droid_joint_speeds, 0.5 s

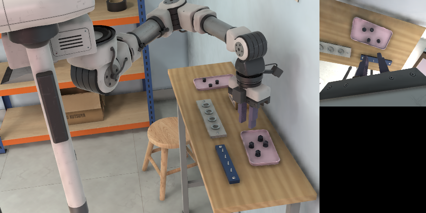R joints -40 97 84 123 81 91 80, 613 -154 917, 0 0 -100, 27 -96 0, 27. Torso joints 602. Base. Camera 120 -1015 1579, 23 82 -52, 95 -31 -7

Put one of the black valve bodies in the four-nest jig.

[-0.04, -0.12, 0.23, -0.10, 0.21, -0.12, 0.06, 0.75, 0.000, 0.000, 0.000, 0.000]
